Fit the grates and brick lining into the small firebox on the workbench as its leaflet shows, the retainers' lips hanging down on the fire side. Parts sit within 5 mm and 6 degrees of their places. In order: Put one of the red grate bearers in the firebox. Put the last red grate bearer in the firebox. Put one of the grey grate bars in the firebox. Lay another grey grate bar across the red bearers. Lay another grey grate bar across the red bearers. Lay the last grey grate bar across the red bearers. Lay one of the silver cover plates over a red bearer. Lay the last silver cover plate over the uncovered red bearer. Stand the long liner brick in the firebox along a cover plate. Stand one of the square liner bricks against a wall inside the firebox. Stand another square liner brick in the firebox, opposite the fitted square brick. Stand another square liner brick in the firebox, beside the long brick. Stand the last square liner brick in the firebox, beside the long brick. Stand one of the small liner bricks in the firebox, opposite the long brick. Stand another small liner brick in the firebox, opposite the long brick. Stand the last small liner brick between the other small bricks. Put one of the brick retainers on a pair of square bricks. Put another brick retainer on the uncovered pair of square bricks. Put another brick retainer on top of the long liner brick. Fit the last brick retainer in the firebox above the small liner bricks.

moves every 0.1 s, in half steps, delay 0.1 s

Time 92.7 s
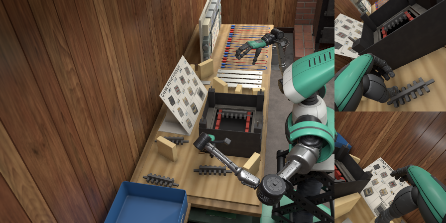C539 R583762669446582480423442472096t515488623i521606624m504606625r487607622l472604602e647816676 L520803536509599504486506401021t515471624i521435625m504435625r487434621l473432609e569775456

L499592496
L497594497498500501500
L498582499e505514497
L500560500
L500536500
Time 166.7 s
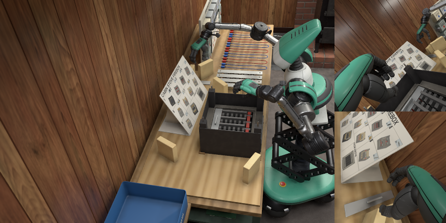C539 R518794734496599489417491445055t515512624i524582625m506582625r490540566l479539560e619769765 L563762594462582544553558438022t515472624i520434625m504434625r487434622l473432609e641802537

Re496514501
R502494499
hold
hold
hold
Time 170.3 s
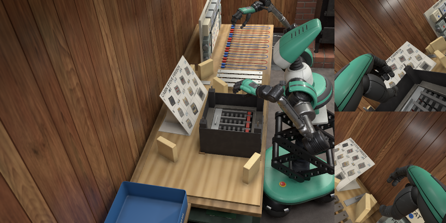C539 R585752759446582479424442471055t515512624i524582625m506582625r490540566l479539560e682790789 L563762594462582544553558438022t515472624i520434625m504434625r487434622l473432609e641801537

hold
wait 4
R501498502
R501498504
R502498506501502502500
R502498508
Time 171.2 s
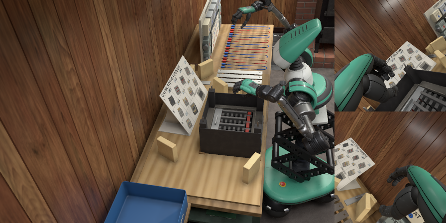C539 R585751760446582479423443471055t515512624i524582625m506582625r490540566l479539560e682790789 L563762594462582544553558438022t515472624i520434625m504434625r487434622l473432609e641801537

R504496507502502501500
R504496509502500501500
R503496512501500504500
R503496512501502504500
R503496512
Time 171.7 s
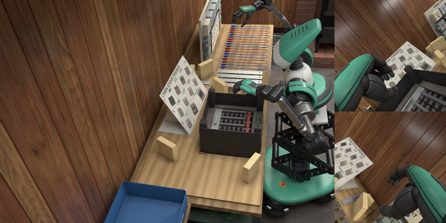C539 R586751762444581481425441471055t515512624i524582625m506582625r490540566l479539560e682791789 L563762594462582544553558438022t515472624i520434625m504434625r487434622l473432609e641801537

R503494512502502501500
R504494514503500503500
R504496514503500503500
R504496515501502504500
R504496515501502504500e498508501
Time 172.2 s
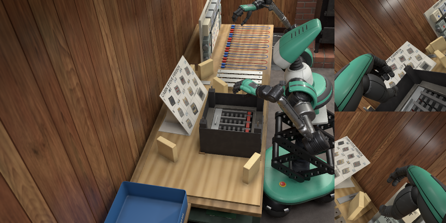C539 R587750766442580483426440471055t515512624i524582625m506582625r490540566l479539560e683791789 L563762594462582544553558438022t515472624i520434625m504434625r487434622l473432609e641801537

R504494514501500504500e501506502
R501496512503500503500e501502502
R503492512503500505500e502500501
R503496512e502504501
R501494512501498504500e501502502
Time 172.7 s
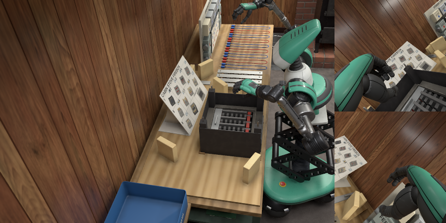C539 R587748770439578485428438470055t515512624i524582625m506582625r490540566l479539560e683792789 L563762594462582544553558438022t515472624i520434625m504434625r487434622l473432609e640802538

R499494511503498505500e501500502
R498494509503498505500e501500502
R500494506503498503500e498498501
R499496504504498501500e496496501
R497500505504496501500e496496501
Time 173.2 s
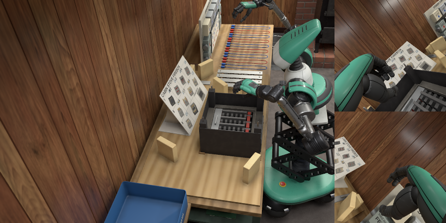C539 R587747772437576485431436467055t515512624i524582625m506582625r490540566l479539560e683793789 L563762594462582544553558438022t515472624i520434625m504434625r487434622l473432609e641802537

R497502503503496497500e463520508
R499506498503496495500e496494501 Le496502501
R501502496501494489500e498482501
R508496490501492489500e498474501
R502530491501492481500e488494501
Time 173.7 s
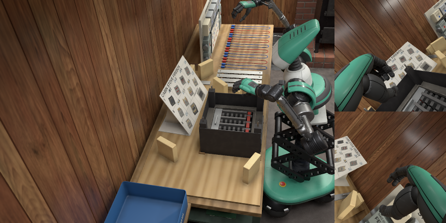C539 R587747772439578486430439463055t515512624i524582625m506582625r490540566l479539560e682791789 L563761594462582544553558438022t515472624i520434625m504434625r487434622l473432609e640802538

R492526494499492482500e478494502
R481518490495492483500e472490503
R471518483493490479500 Le494504500
R457514470492486477500
R438512454492484475500
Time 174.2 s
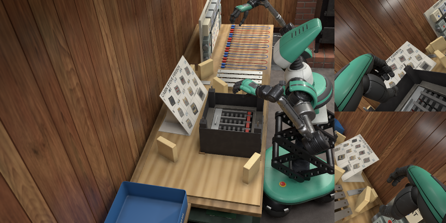C539 R583753768456587478423451459055t515512624i524582625m506582625r490540566l479539560e676789790 L563762594462582544553558438022t515472624i520434625m504434625r487434622l473432609e641801537

R427508440493484475500
R428504430496484476500
R435500424500486477500e360506468 Le499500498
R445498421505488478500
R447504423507492480500
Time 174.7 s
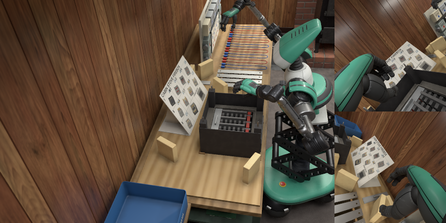C539 R567755751480593471421467449055t515512624i524582625m506582625r490540566l479539560e647785787 L564762594462582543553558438022t515472624i520434625m504434625r487434622l473432609e641801537

R460490424512494482500
R469496428514496482500
R474496432515498486500
R478496440513498488500
R483496449514500490500
